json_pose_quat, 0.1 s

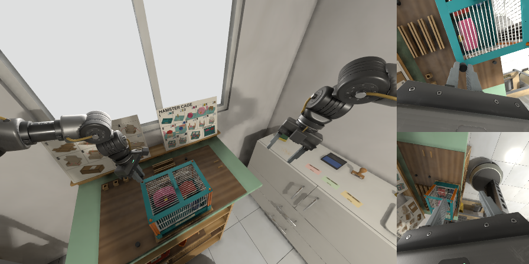R 461 -325 1247, 0 31 -95, -70 -68 -22, 70. L 490 232 1090, -2 -21 -98, -99 10 0, 17. Base. Camera 136 -5 1619, 78 -4 -63, -6 -100 0
{"right": {"position": [0.461, -0.325, 1.247], "rotation": [0.143, -0.913, 0.376, 0.061], "gripper": 0.070}, "left": {"position": [0.490, 0.232, 1.090], "rotation": [0.078, 0.666, -0.738, 0.071], "gripper": 0.017}, "base": [0.000, 0.000, 0.000]}

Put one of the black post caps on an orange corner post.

{"right": {"position": [0.461, -0.324, 1.247]}, "left": {"position": [0.491, 0.237, 1.083], "rotation": [0.078, 0.668, -0.737, 0.071], "gripper": 0.000}}
